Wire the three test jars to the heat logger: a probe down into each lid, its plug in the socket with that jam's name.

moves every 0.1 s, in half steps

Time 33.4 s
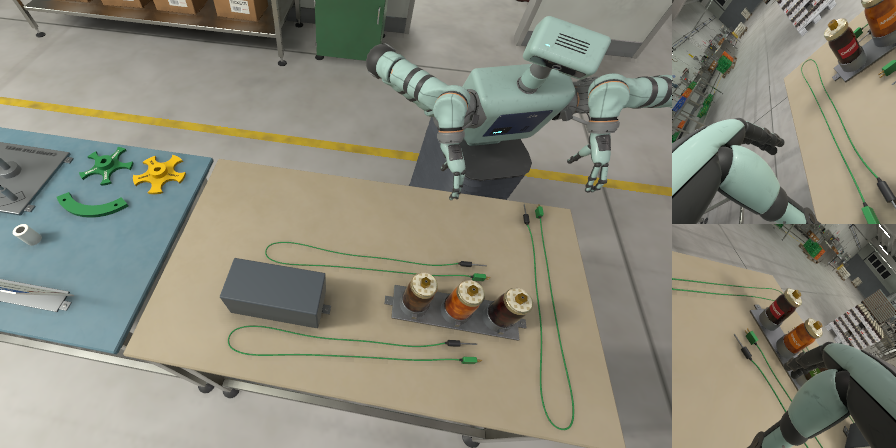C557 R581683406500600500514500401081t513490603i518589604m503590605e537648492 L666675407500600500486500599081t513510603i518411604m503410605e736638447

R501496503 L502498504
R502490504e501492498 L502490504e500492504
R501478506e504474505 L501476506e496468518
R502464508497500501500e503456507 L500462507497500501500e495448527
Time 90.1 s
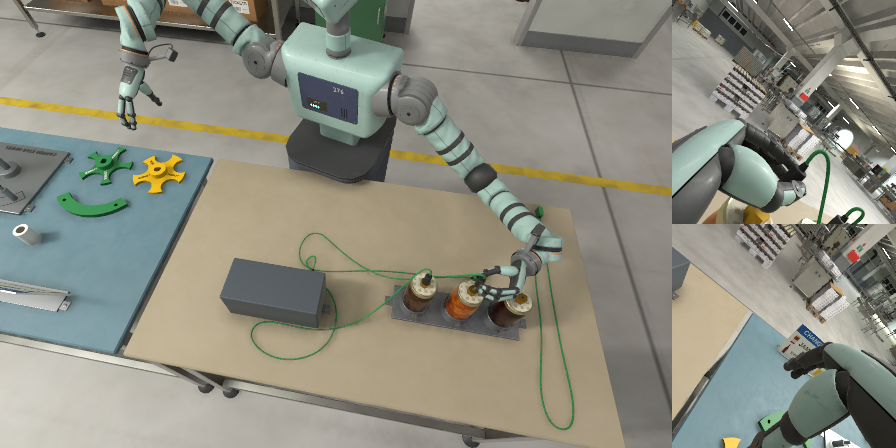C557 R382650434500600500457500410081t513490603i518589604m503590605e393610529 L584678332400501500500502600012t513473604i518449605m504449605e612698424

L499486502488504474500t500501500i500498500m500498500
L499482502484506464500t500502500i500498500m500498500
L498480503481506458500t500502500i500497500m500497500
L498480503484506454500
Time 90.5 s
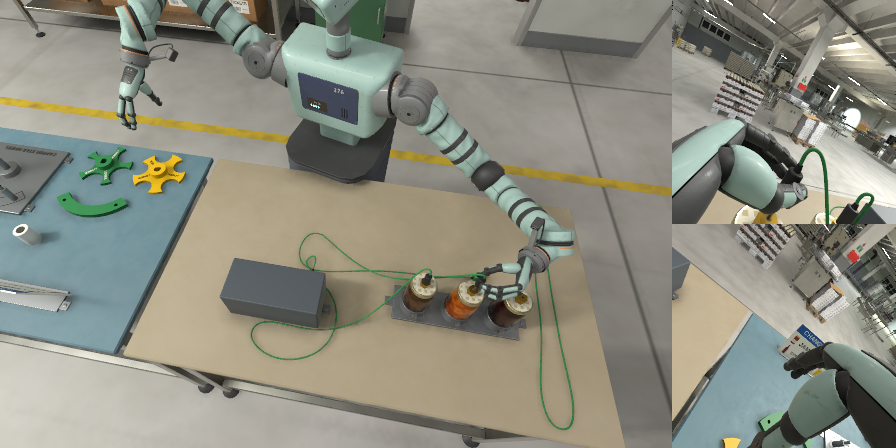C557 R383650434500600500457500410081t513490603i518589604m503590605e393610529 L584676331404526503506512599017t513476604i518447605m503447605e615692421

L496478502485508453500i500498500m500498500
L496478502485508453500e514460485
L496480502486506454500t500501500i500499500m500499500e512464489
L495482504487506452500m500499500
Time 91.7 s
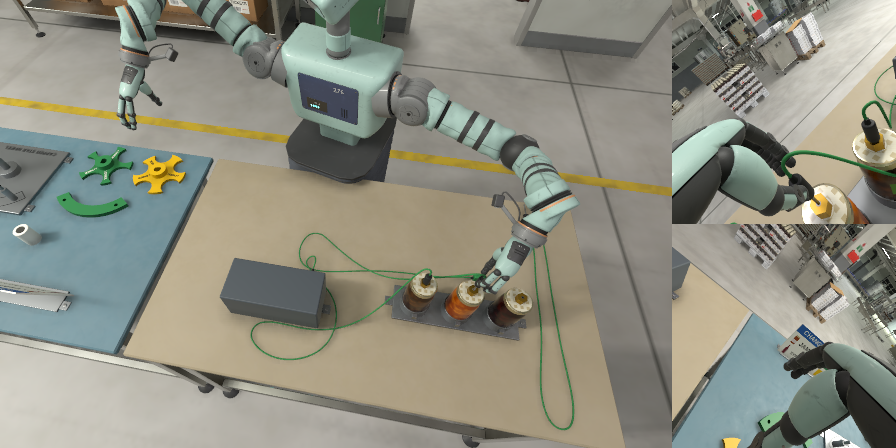C557 R383650434500600500457500410081t513490603i518589604m503590605e394610529 L583673332482598500539507592021t513477604i518444605m503444605e623662415

L496496502499506464500
L498496503501502479500
hold
hold
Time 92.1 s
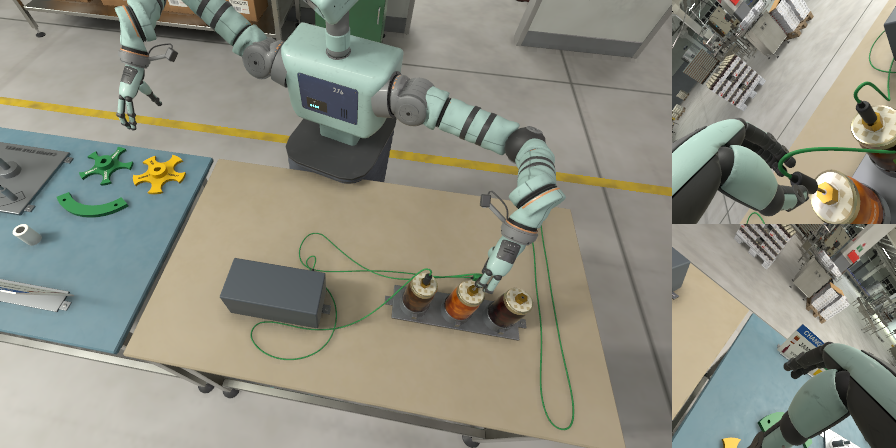C557 R382650434500600500457500410081t513490603i518589604m503590605e393610529 L583673332500600500542500591021t513477604i518444605m503444605e622656414

hold
Lt500495500i500505500m500505500
L499496502
Lt500495500i500505500m500505500
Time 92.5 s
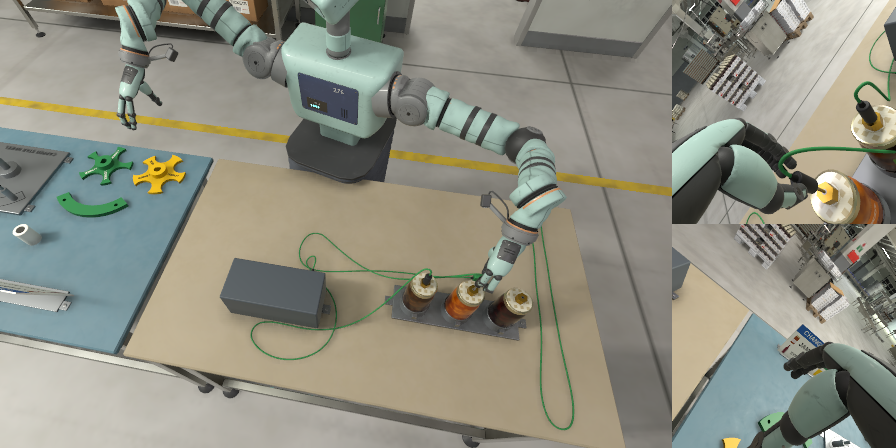C557 R383650434500600500457500410081t513490603i518589604m503590605e393610529 L583673332500600500542500591015t513474605i518447605m503447605e622656414

Lt500495500i500505500m500505500
Lt500496500i500505500m500505500
Lt500496500i500506500m500505500
Lt500495500i500506500m500505500
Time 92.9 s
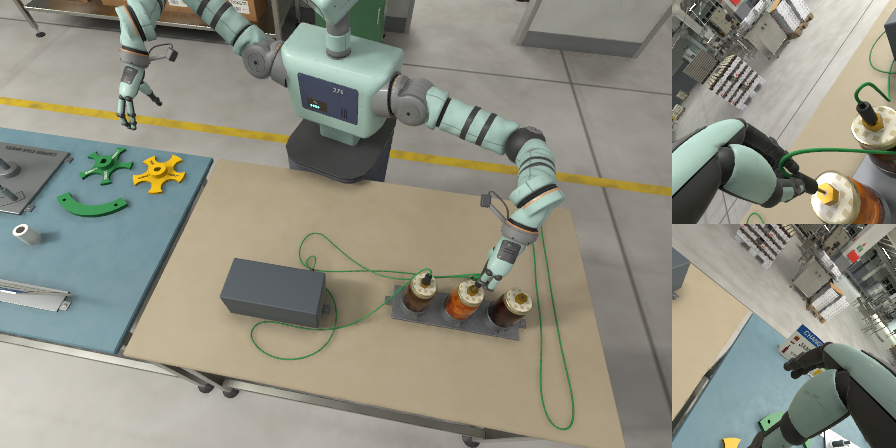C557 R382650434500600500457500410081t513490603i518589604m503590605e393610529 L583672332499600500542500591006t513470605i518452606m503452605e622656414

Lt500500499i500501500m500505500
Lt500496498i500503498m500501499
Lt501489497i499508497m500504498
Lt501487496i499509497
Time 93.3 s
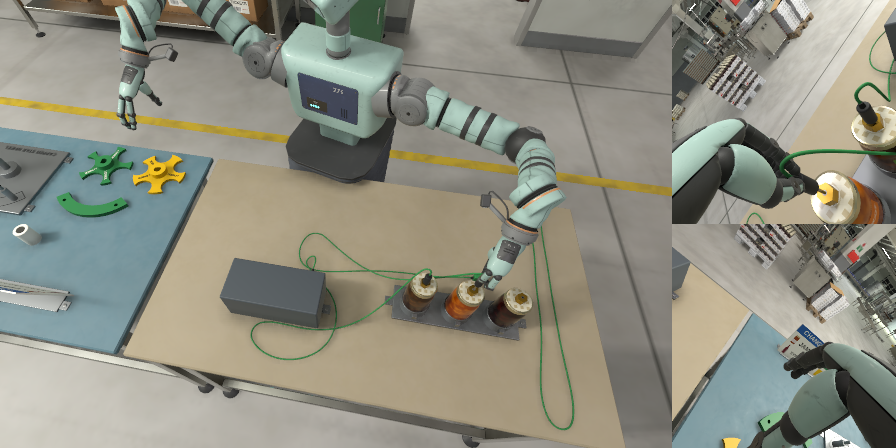C557 R382650434500600500457500410081t513490603i518589604m503590605e393610529 L583672332499600500542500591002t513469604i518455605m503454606e622656414

L501498503t501487496m500505498
Lt501487496i499509497
hold
L501500503t501486495i500510496e498510496
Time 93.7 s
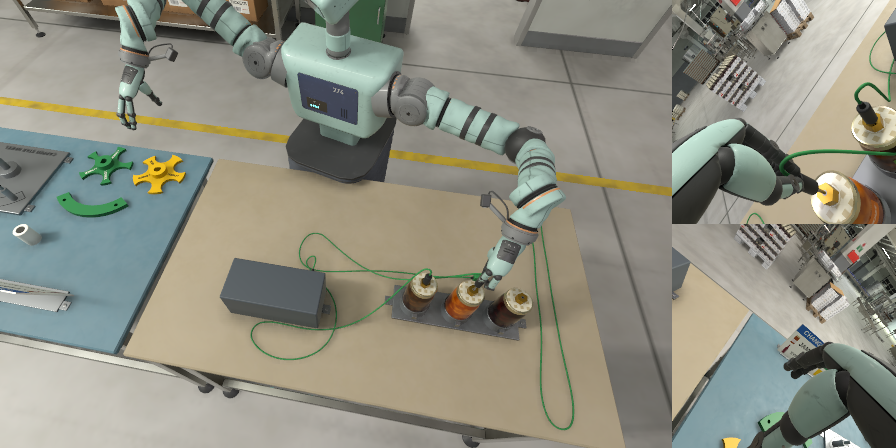C557 R382650434500600500457500410081t513490603i518589604m503590605e393610529 L583672332499600500542500591001t513468605i517455606m503454606e622656414

L501502503t501486495m501506497e498510496
L501508503t502485494i499511495
L501516503
L501524503i498511496
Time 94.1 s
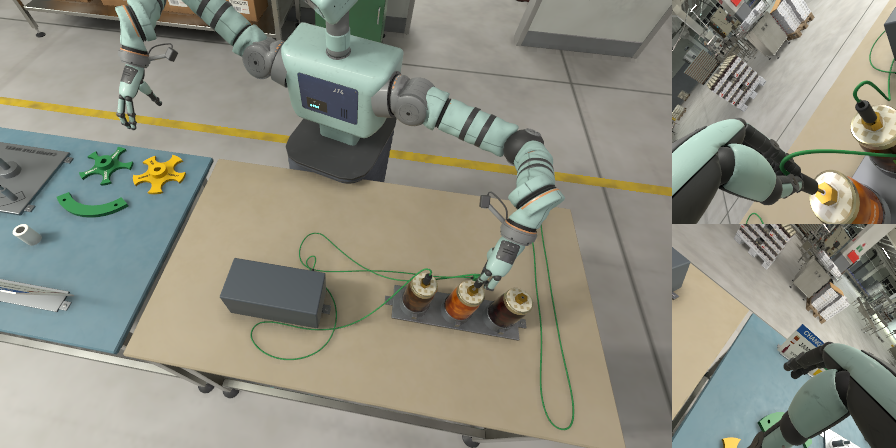C557 R382650434500600500457500410081t513490603i518589604m503590605e393610529 L583674332499600500542501591000t513467604i517455606m503455606e622658414

L501528503
L501532503
L500538500
L501536498
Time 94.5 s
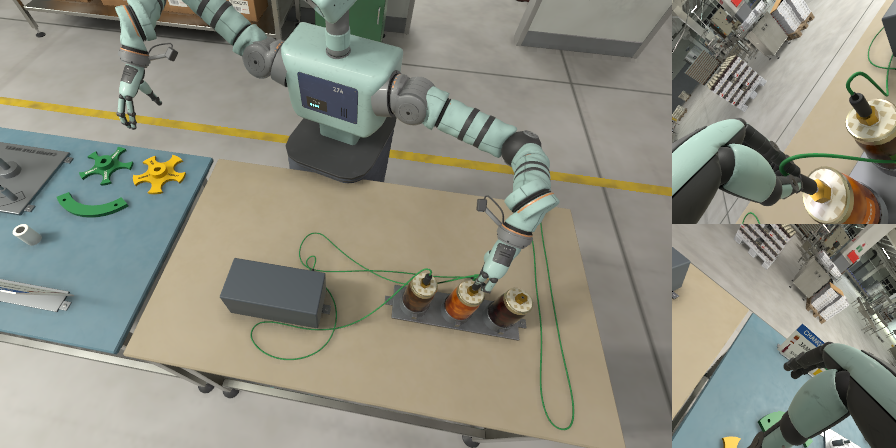C557 R382650434500600500457500410081t513490603i518589604m503590605e393610529 L583678332499600499542501591000t512468604i517456606m502454606e622661414

L502526501
L502518501
hold
hold
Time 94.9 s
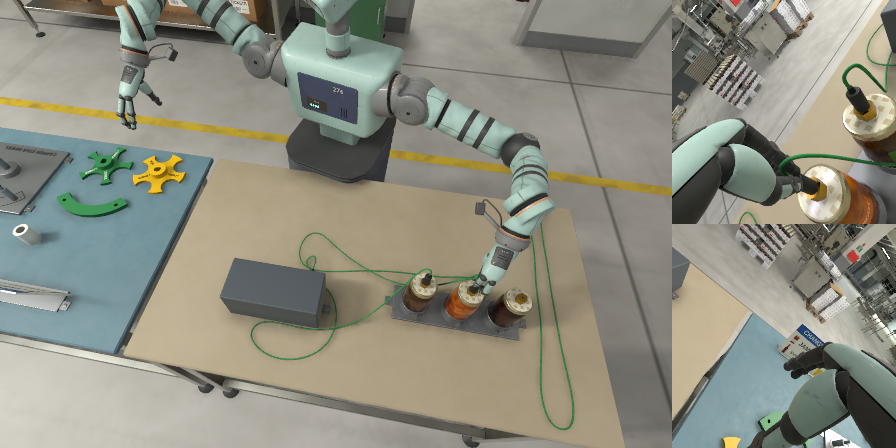C557 R382650434500600500457500410081t513490603i518589604m503590605e393610529 L583680332500600499542501591000t512468604i517456606m503454606e622662415

hold
L500496500t502486495
L499478502t502493497i500503497m501501498
L501450503t501507500i501488501m500490499
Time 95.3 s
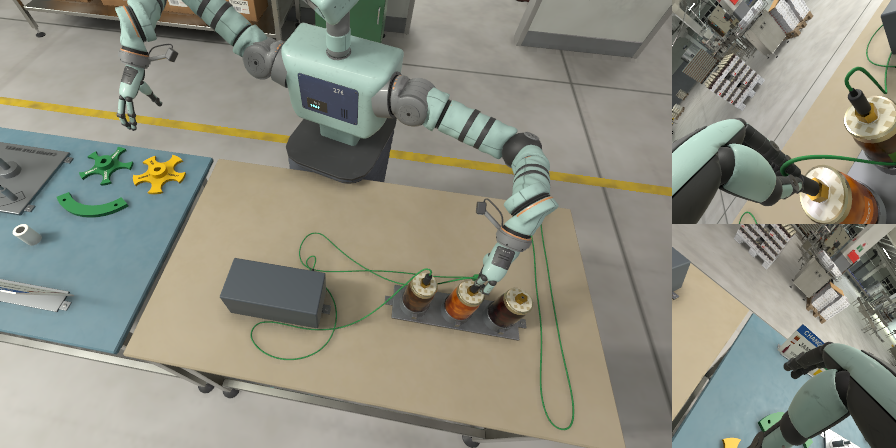C557 R382650434500600500457500410081t513490603i518589604m503590605e393610529 L583679332499600500542500591000t512468604i517457605m503456605e622660414

L503428511498500499500t500516500i501484500m500483500
L509440543499496494500t499520501i501479500m500482501
L516468576501492491500t500514500e522510540
L521494595503490492500t500506500i500493500e525540551
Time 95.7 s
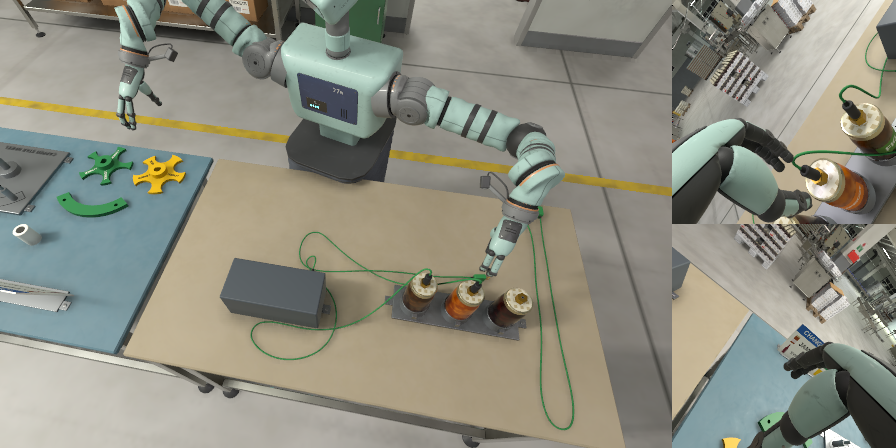C557 R382650434500600500457500410081t513490603i518589604m503590605e394610529 L585668343504600500538499592036t513485604i518436605m503437605e625657419

L526514599503488492500
L530526596505486489500
L531538590506486487500
L530560561505486489500
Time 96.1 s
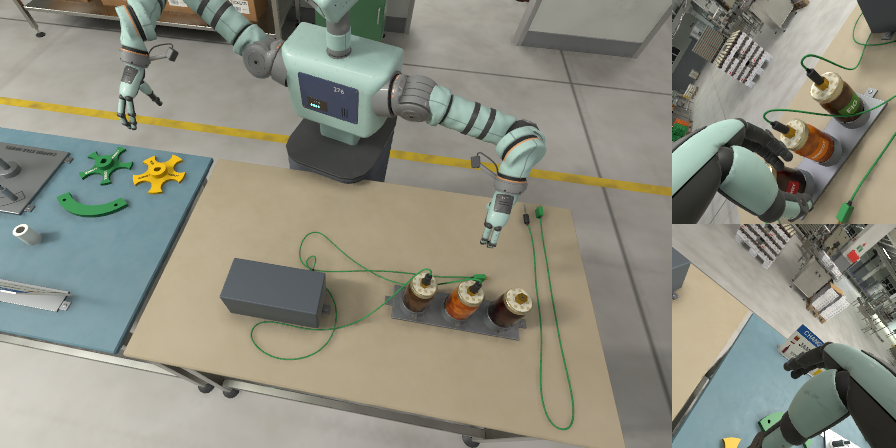C557 R383650434500600500457500410081t513490603i518589604m503590605e393610529 L592675362512599502528495596038t513486604i518436606m503436605e630666433

L531582529506486490500e501554543
L531592503506486490500e492554524
L528594485506486490500e488552511
L522586462506488490500e482540484
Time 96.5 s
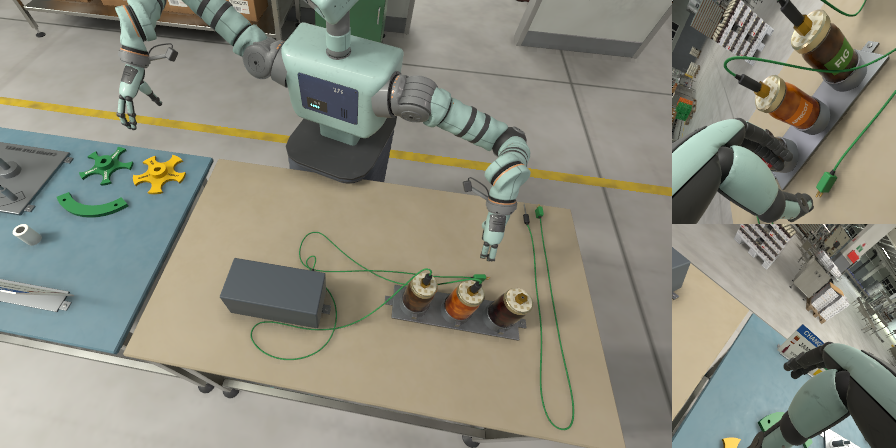C557 R382650434500600500457500410081t513490603i518589604m503590605e393610529 L599696361518598508517489598037t513486604i518436606m503436605e629678440

L514578447505488492500
L514572466504492493500
L518568494502494497500
L517554511499496497500
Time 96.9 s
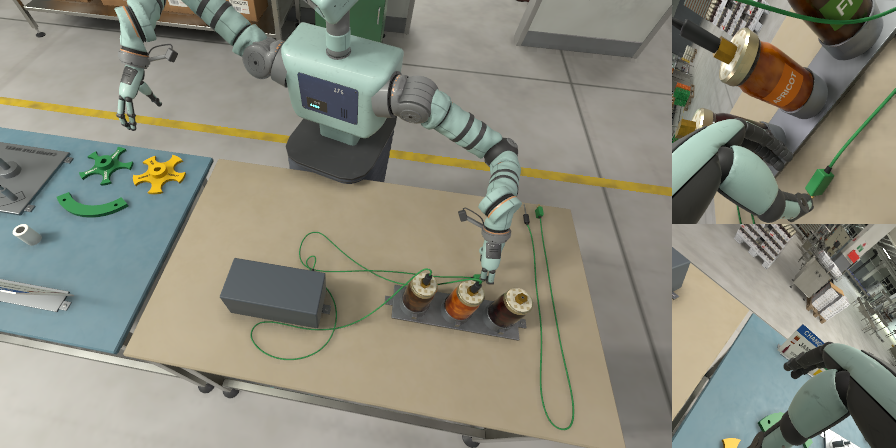C557 R382650434500600500457500410081t513490603i518589604m503590605e393610529 L603712356522597512510485598037t513486604i518436606m503436605e625686437

L514534516
L507514511
hold
L499498502
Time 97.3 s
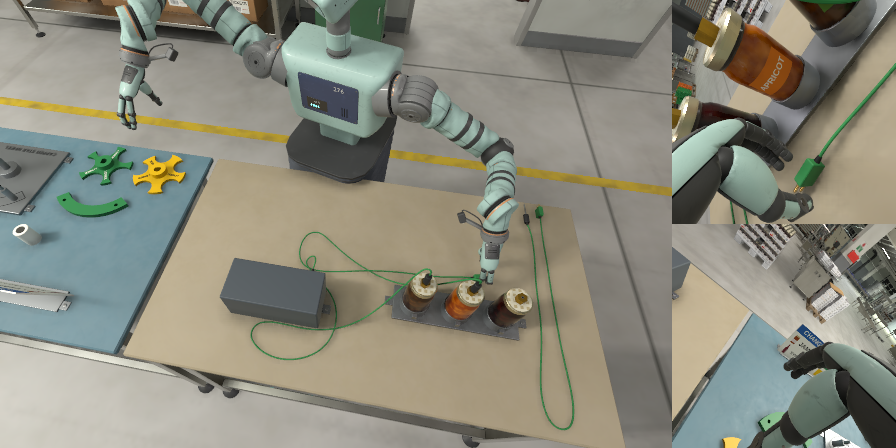C557 R382650434500600500457500410081t513490603i518589604m503590605e393610529 L604715357522597512510486598037t513486604i518436606m503436605e624689440

hold
L500500500500498500500
L500510500500490500500
L498522499500484500500e490520496
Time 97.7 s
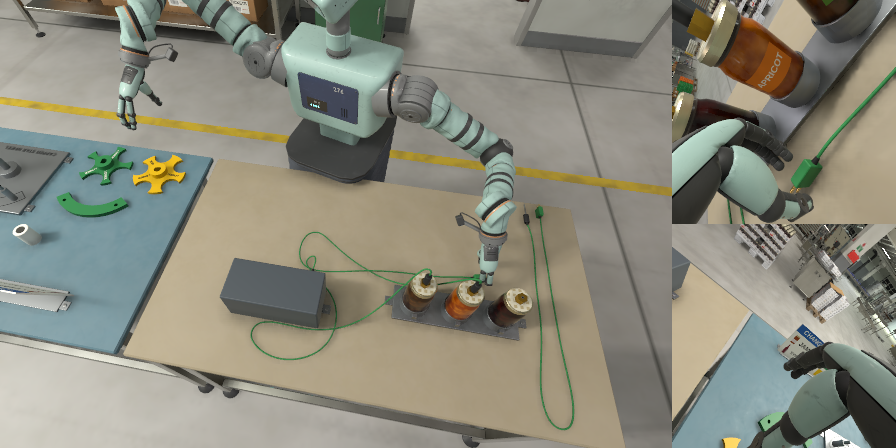C557 R382650434500600500457500410081t513490603i518589604m503590605e393610529 L604718357522597513505485599037t513486604i518436606m503436605e624689440

L499524502e489522503
L500520507497496501500
L500508514
L500500519500500500500
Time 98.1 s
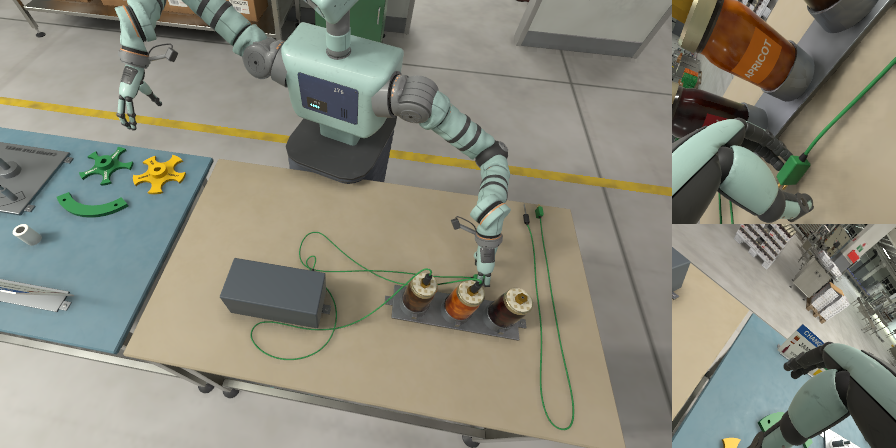C557 R382650434500600500457500410081t513490603i518589604m503590605e393610529 L604722359521597513502486599037t513486604i518436606m503436605e622693442

L500498519
L501498517
hold
L500496504
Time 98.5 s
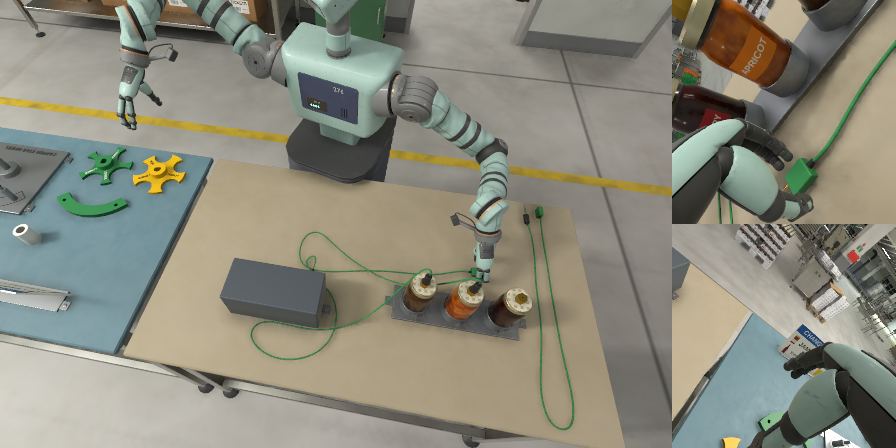C557 R382650434500600500457500410081t513490603i518589604m503590605e393610529 L604722361521597513502486599037t513486604i518436606m503436605e623693444

hold
hold
L497506498500502500500
L493514496
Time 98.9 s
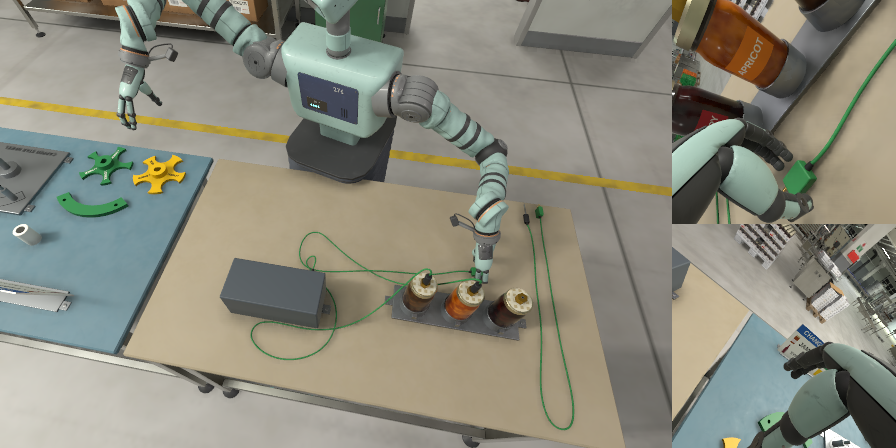C557 R382650434500600500457500410081t513490603i518589604m503590605e393610529 L603723361521597513503486599037t513486604i518436606m503436605e623693444

L495512497500502500500
L498510499
hold
hold
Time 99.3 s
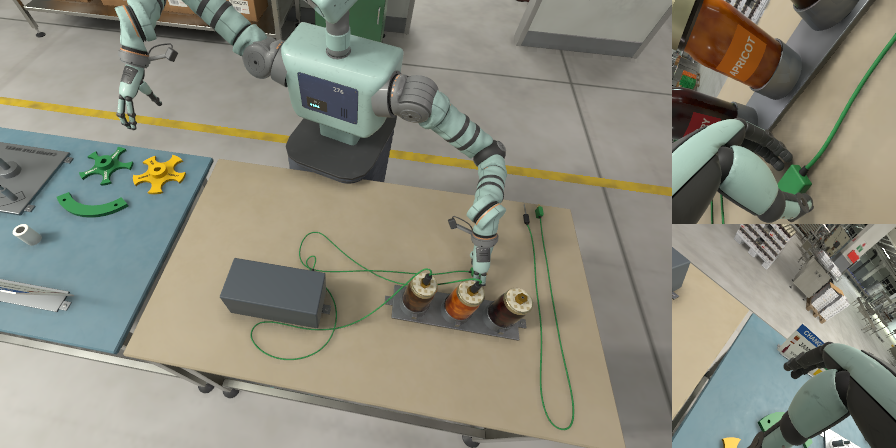C557 R382650434500600500457500410081t513490603i518589604m503590605e393610529 L603725360521597513503486599037t513486604i517436605m503436605e622695444

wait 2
L501502503t500494500i500505500m500505500
hold
Li500505500m500505500
Lt500495500i500506500m500506500
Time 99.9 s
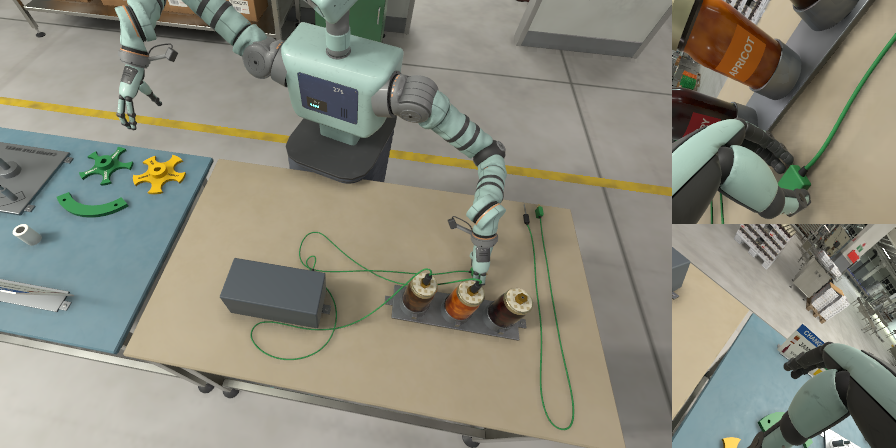C557 R382650434500600500457500410081t513490603i518589604m503590605e393610529 L603725360521597513503486599028t513481605i517440605m503440605e622695444

Lt500496500m500506500
Lt500496500i501506500m500506500
Lt500499500i501502500m500501500
Lt501490497i500506498m500503498
Lt502479493i500512496m501506497
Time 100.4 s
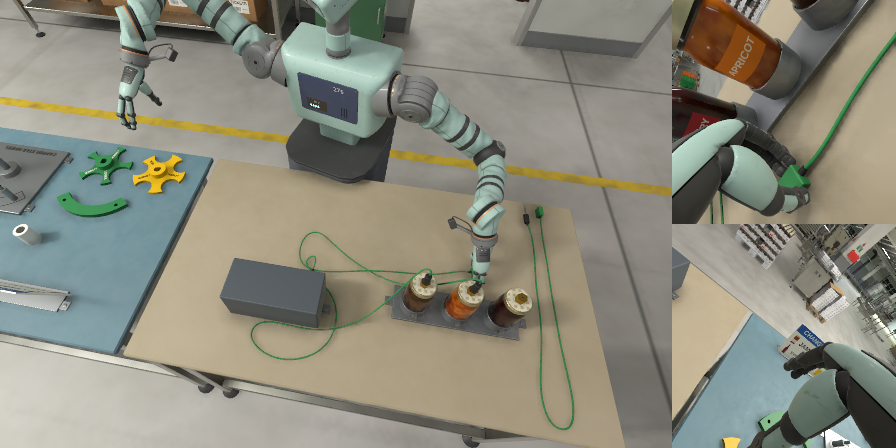C557 R382650434500600500457500410081t513490603i518589604m503590605e393610529 L603725360521597513503486599022t513479605i518444605m503444606e622695444

Lt503472489i499517494m501509496
L501486503t503474490
L501464503m500510496
L485448505500506500500t501482494i500513496m500508497
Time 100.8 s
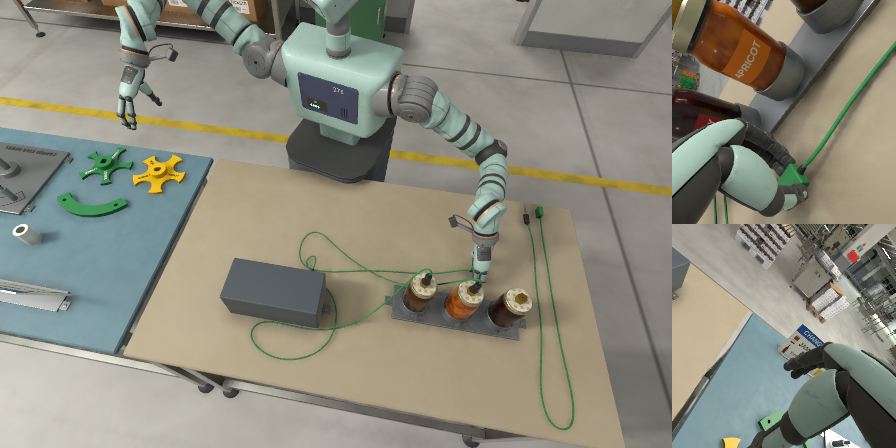C557 R382650434500600500457500410081t513490603i518589604m503590605e393610529 L603722360521597513503486599020t513476604i517444605m504445605e623693443

L457444509500514500500i500512496
L430452513500520500500e507476474
L411466518500526500500t502479493i499514496e500484469
L403474520500530500500t502477492i499515495m500509497e499484464
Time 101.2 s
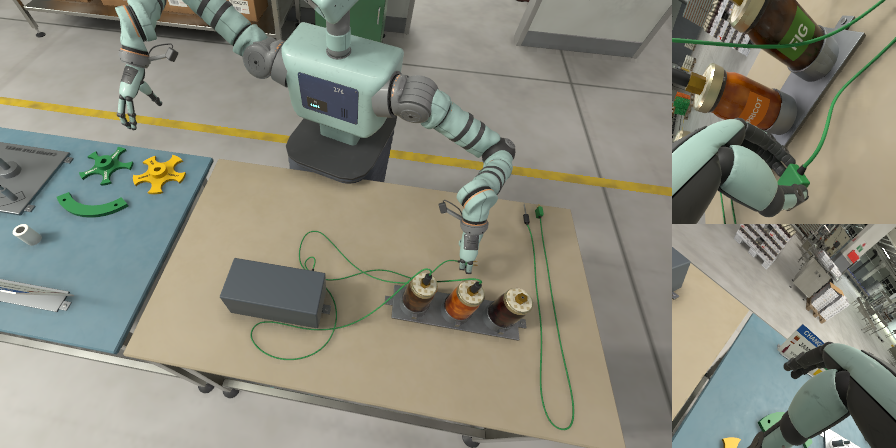C557 R382650434500600500457500410081t513490603i518589604m503590605e393610529 L589712363523597510518486597020t513477604i517444605m504445605e625687438

L400478518502532501500t502474490i500517494m500510496e497482456
L400480518501532503500i500517494e491482450
L398482519501532503500e485482444
L398484519501530503500e480484438
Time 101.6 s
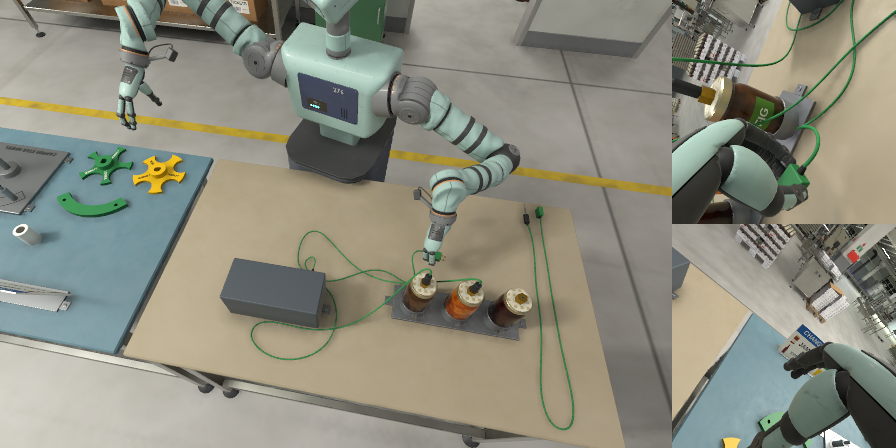C557 R382650434500600500457500410081t513490603i518589604m503590605e393610529 L566709366525597504541486590020t513477604i518445605m503445605e623683427

L398486519499530502500e471488433
L398488519499532502500e463494430
L398488519501532503500e453502428
L398488519501532503500e441508428
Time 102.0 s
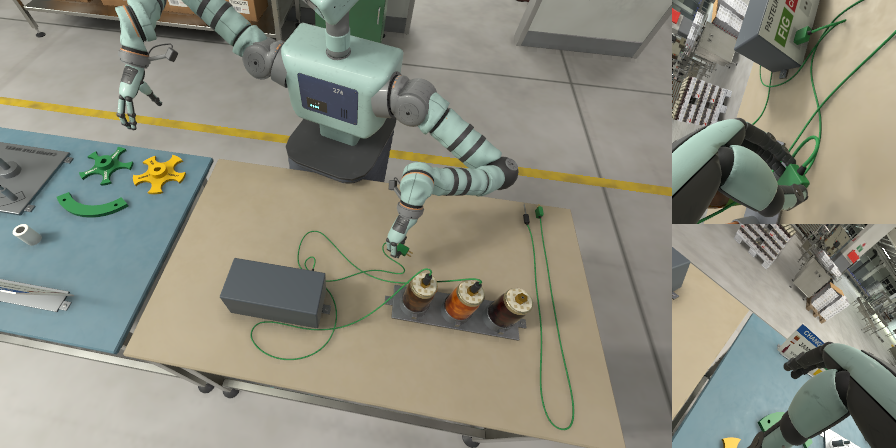C557 R382650434500600500457500410081t513490603i518589604m503590605e394610529 L544706370526597498561486578020t513477604i518445605m503445605e615681411

L398490519501532503500e429518432
L397492518501532503500e423522435
L396492520501532503500e415522440
L396494520501532503500e408526447
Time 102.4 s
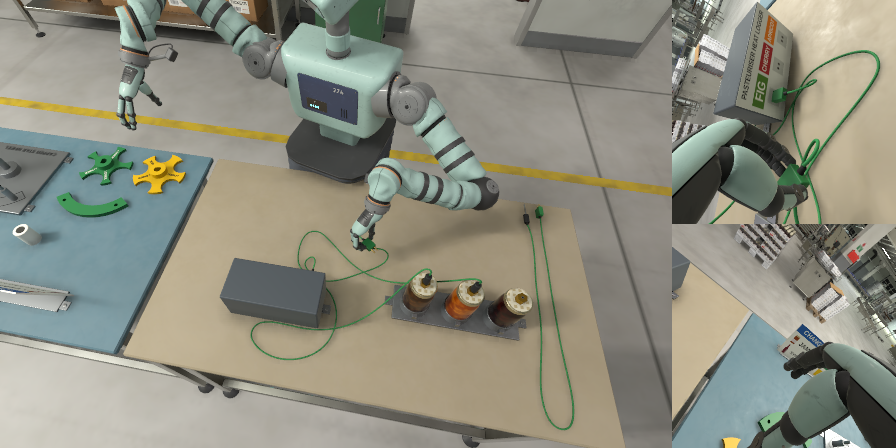C557 R382650434500600500457500410081t513490603i518589604m503590605e394610529 L522705374524597492577485562020t513477604i518445605m503445605e598684396

L398496519499532502500e404526457
L398498519499532502500e405524464
L397498521501532503500e402522472
L398500519502530501500e401522481
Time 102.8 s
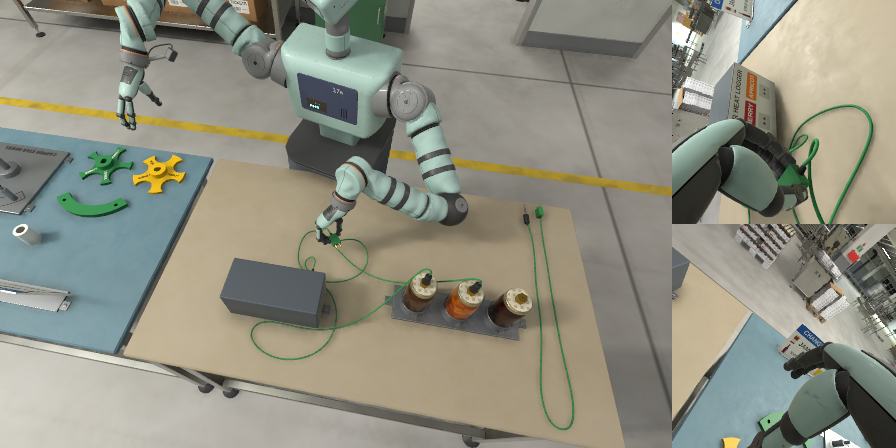C557 R382650434500600500457500410081t513490603i518589604m503590605e394610529 L499705378522597487590485541020t513477604i518445605m503445605e577689388

L398500519501530503500e401520488
L398502519499532502500e406518496
L400506520499532502500e406516503
L400508520501532503500e409514509
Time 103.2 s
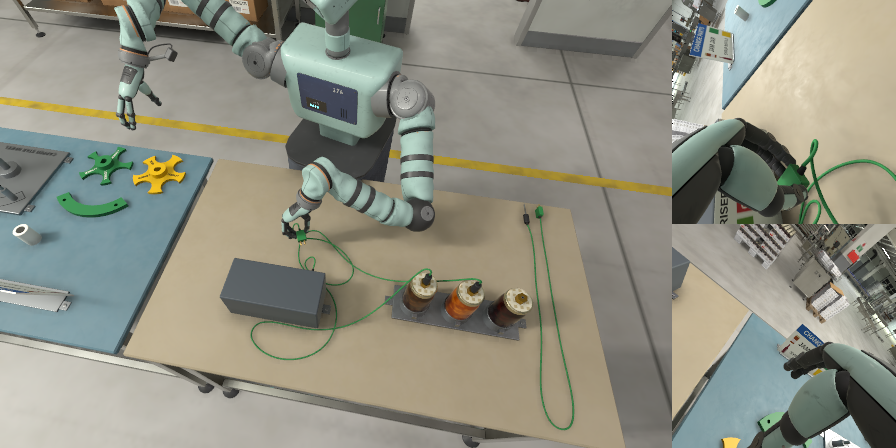C557 R382650434500600500457500410081t513490603i518589604m503590605e394610529 L479706381519597483596485522020t513477604i518445605m503445605e556692386

L401510519501532503500e412512513
L410518505499534502500
L424530486499534502500
L447536467500530504500
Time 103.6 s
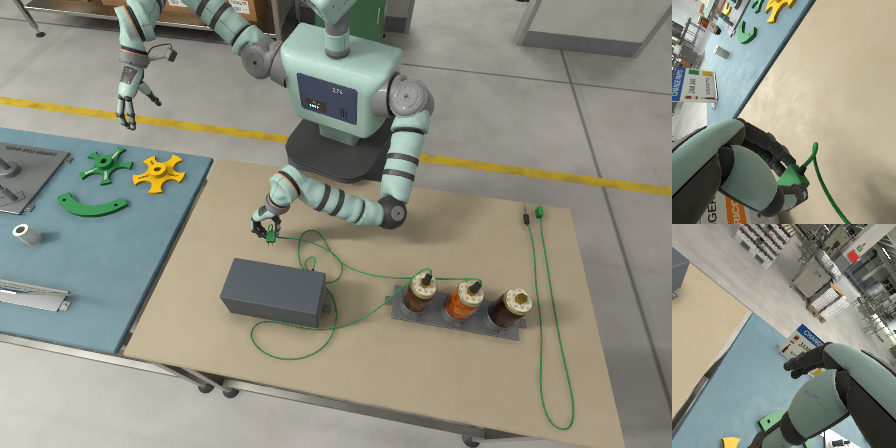C557 R382650434500600500457500410081t513490603i518589604m503590605e394610529 L458710383515597479599484497020t513477604i518445605m503445605e539694389

L474536451500524504500
L491528450499516502500
L495514462
L498504477
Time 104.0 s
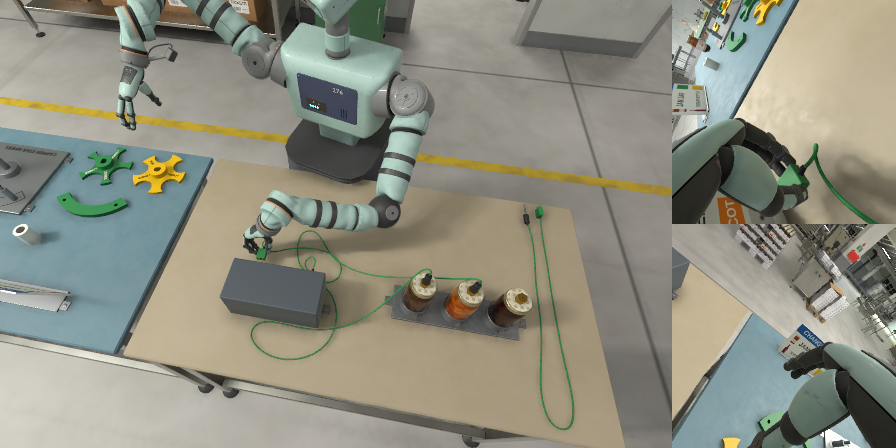C557 R382650434500600500457500410081t513490603i518589604m503590605e394610529 L452718372511597478597485482020t513477604i518445605m503445605e537694390

L501500491t504474490
L501498498499500502500t503481494i499513496m500507497
L503496499t503482494i499512496
hold
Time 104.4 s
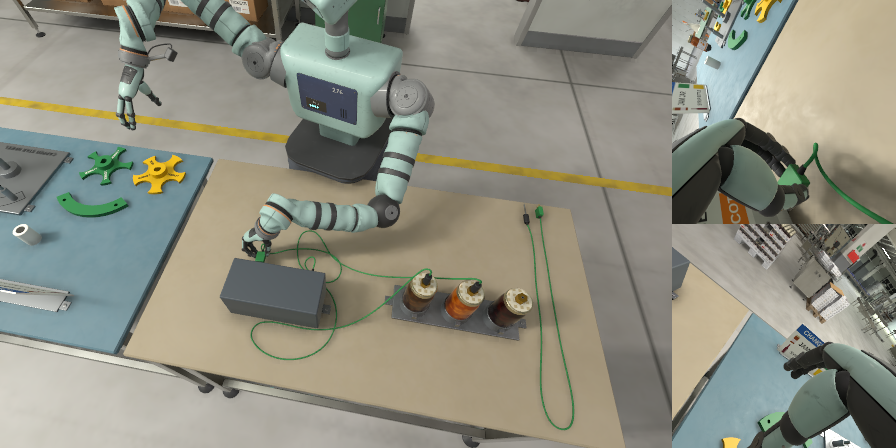C557 R382650434500600500457500410081t513490603i518589604m503590605e394610529 L451718371510597477597486482020t514477604i517444605m503445605e537694390

Lm501507498
hold
L503498502
hold
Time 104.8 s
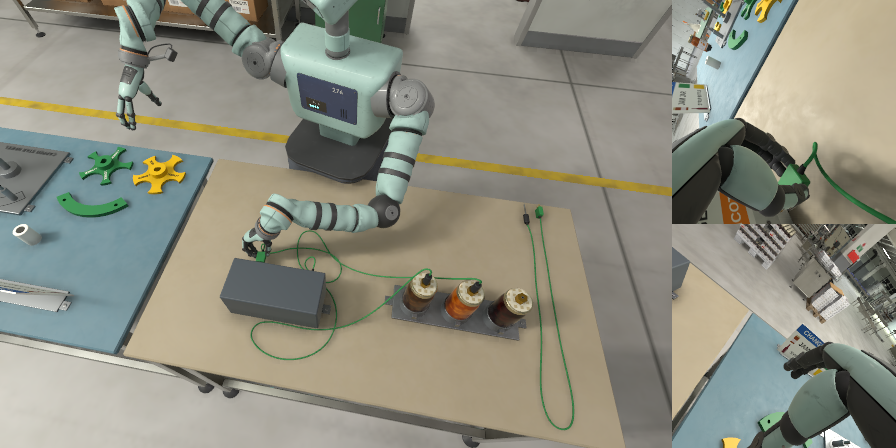C557 R382650434500600500457500410081t513490603i518589604m503590605e394610529 L451718371510597477597486482020t514477604i517444605m504445605e537694390

Lt500482494
L504496500
hold
hold
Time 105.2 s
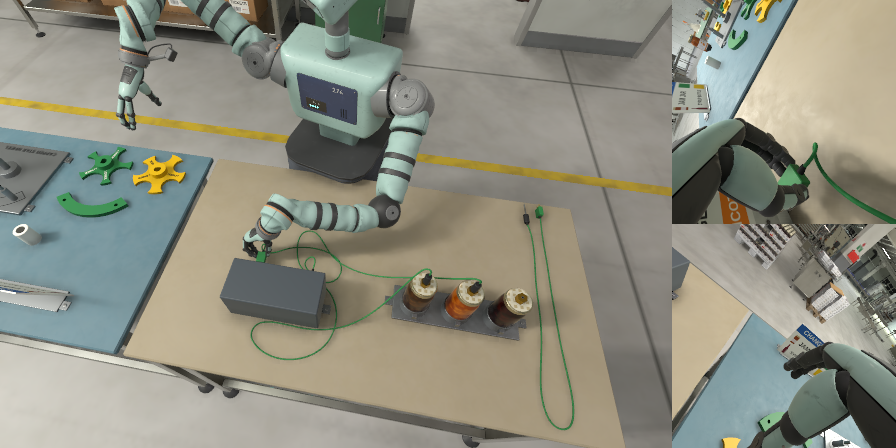C557 R382650434500600500457500410081t513490603i518589604m503590605e394610529 L452718371510597477597486482020t513477604i517444605m504445606e537694390

hold
L502496497499502502500
L501496491499504502500
L501496491501504503500
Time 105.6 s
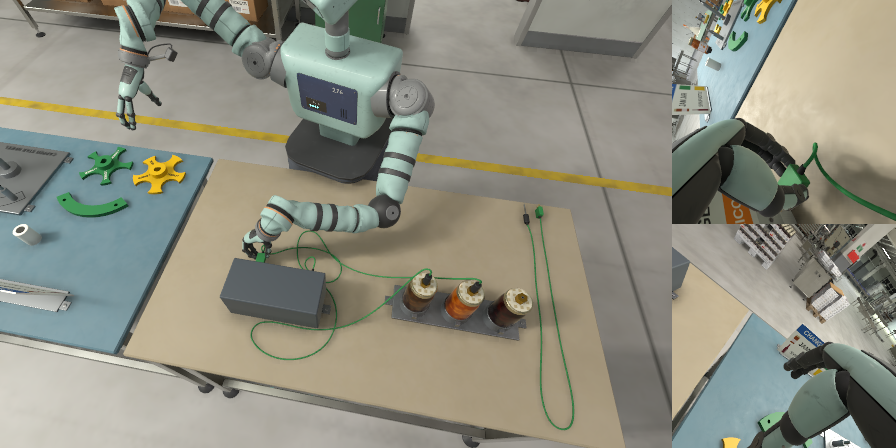C557 R382650434500600500457500410081t513490603i518589604m503590605e394610529 L451718369509597477597487480020t513477604i517444605m504445606e537694390

L503496492501504503500
L503496492499504502500
L501496491499504502500
L501496491
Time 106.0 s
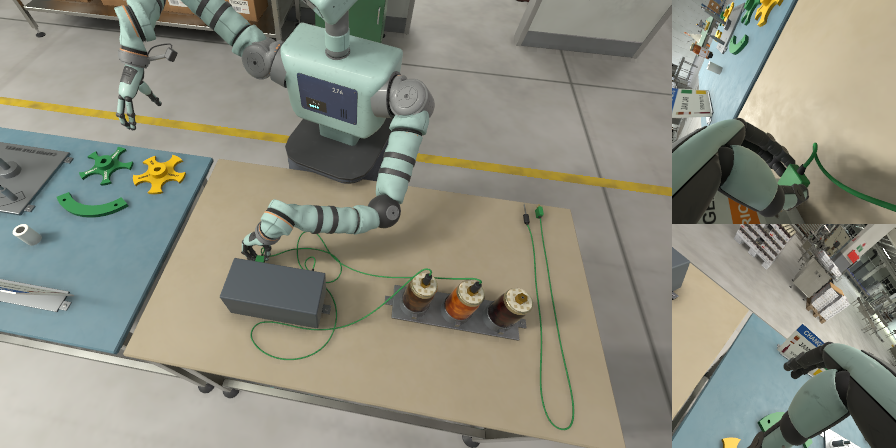C557 R382650434500600500457500410081t513490603i518589604m503590605e394610529 L451718367507597476597488478020t513477604i517444605m504445606e537693390

L503496492
L501496494
L500496493
L501496491
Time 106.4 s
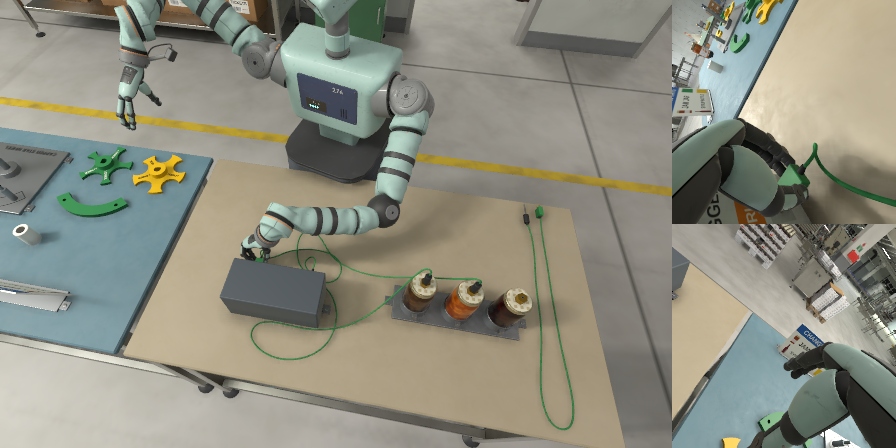C557 R382650434500600500457500410081t513490603i518589604m503590605e394610529 L451718365507597477597488478020t514477604i517444605m504445606e536693390

L501496491
L502496489t500480494i500514496m500508497
L502498489t500477492i500515495
Lt500475491i500517494m500509496
